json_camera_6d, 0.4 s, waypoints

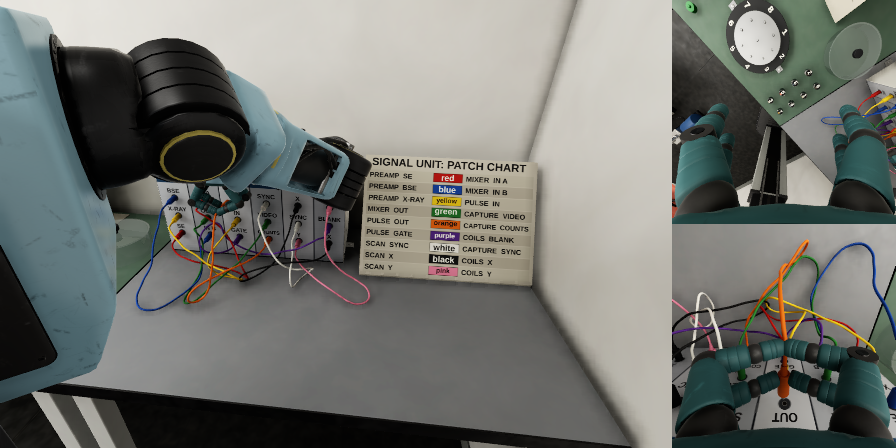R -254 -18 755, -3 89 46, -100 -6 5, 0, tips 19 -5 107, 19 5 107, -19 11 107, -19 -11 107. L -666 -139 549, -2 88 48, 69 -33 65, 112, tips 19 66 131, 19 -66 131, -19 -66 131, -19 66 131. Base. Camera 520, 3 -88 -48
{"right": {"position": [-0.254, -0.018, 0.755], "rotation": [-0.069, 0.453, -0.889, -0.997, -0.060, 0.046], "gripper": 0.000, "thumb": [0.019, -0.005, 0.107], "index": [0.019, 0.005, 0.107], "middle": [-0.019, 0.011, 0.107], "ring": [-0.019, -0.011, 0.107]}, "left": {"position": [-0.666, -0.139, 0.549], "rotation": [-0.727, -0.343, 0.595, 0.686, -0.333, 0.646], "gripper": 0.112, "thumb": [0.019, 0.066, 0.131], "index": [0.019, -0.066, 0.131], "middle": [-0.019, -0.066, 0.131], "ring": [-0.019, 0.066, 0.131]}, "base": [0.000, 0.000, 0.000]}

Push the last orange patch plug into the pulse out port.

{"right": {"position": [-0.254, -0.012, 0.785], "rotation": [-0.079, 0.464, -0.882, -0.996, -0.065, 0.054], "gripper": 0.000, "thumb": [0.018, 0.004, 0.099], "index": [0.019, -0.009, 0.094], "middle": [-0.019, -0.004, 0.094], "ring": [-0.019, 0.004, 0.094]}, "left": {"position": [-0.666, -0.139, 0.548], "rotation": [-0.721, -0.346, 0.601, 0.693, -0.330, 0.641], "gripper": 0.112, "thumb": [0.019, 0.066, 0.131], "index": [0.019, -0.066, 0.131], "middle": [-0.019, -0.066, 0.131], "ring": [-0.019, 0.066, 0.131]}, "base": [0.000, 0.000, 0.000]}
